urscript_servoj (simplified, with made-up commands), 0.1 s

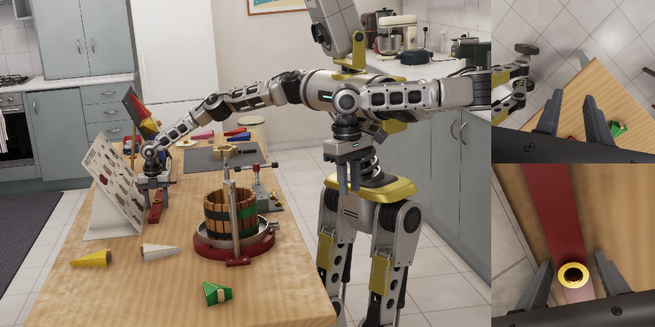R joints 68 61 -112 34 -60 60 -88, 399 -626 12, 0 0 -100, -82 58 0, 54. L joints 132 69 -124 117 -75 89 134, 369 310 292, 0 0 -100, 100 0 0, 27. Torso joints 471. Base. Camera 1324 1252 776, -55 -78 -29, -80 60 -8
right: servoj([1.1937, 1.0643, -1.9478, 0.5946, -1.0471, 1.0406, -1.5359])
right: rq_move(131)
left: servoj([2.3078, 1.2059, -2.1605, 2.0429, -1.3040, 1.5619, 2.3307])
left: rq_move(192)
set_torso([0.471])
set_base([0.000, 0.000, 0.0000])

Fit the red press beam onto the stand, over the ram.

right: servoj([1.1938, 1.0652, -1.9478, 0.5966, -1.0481, 1.0401, -1.5360])
right: rq_move(195)
set_base([0.000, 0.000, -0.0002])
